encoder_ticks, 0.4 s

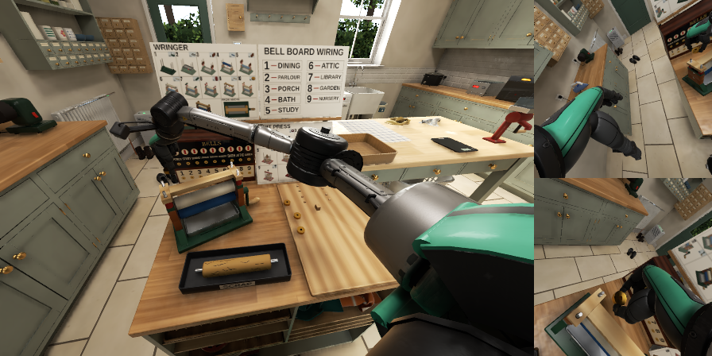R joints 86 16 -74 65 -118 67 -151, 642 -7 268, 0 1 -100, 94 34 1, 13, tips 15 27 124, 15 64 126, 6 45 63, -10 42 56, -22 42 51. L joints 7 120 24 105 113 -74 26, 420 339 505, 0 0 -100, -100 0 0, 96, tips 15 12 123, 21 -106 124, 4 -106 125, -13 -107 122, -28 -104 102. Torso joints 362. Base. Head -29 35. Camera 89 -42 575, 70 -40 -59, -49 -87 1
3030,2231,1203,2786,705,2814,332,13,15,27,124,15,64,126,6,45,63,-10,42,56,-22,42,51,2129,3414,2326,3241,3330,1203,2343,96,15,12,123,21,-106,124,4,-106,125,-13,-107,122,-28,-104,102,362,0,0,2048,1714,2445

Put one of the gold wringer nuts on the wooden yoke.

3027,2221,1200,2780,703,2805,329,0,16,42,121,18,50,121,6,45,62,-10,42,56,-21,42,51,2129,3413,2326,3241,3330,1203,2343,96,15,12,123,21,-106,124,4,-106,125,-13,-107,122,-28,-104,102,362,0,0,2048,1714,2445
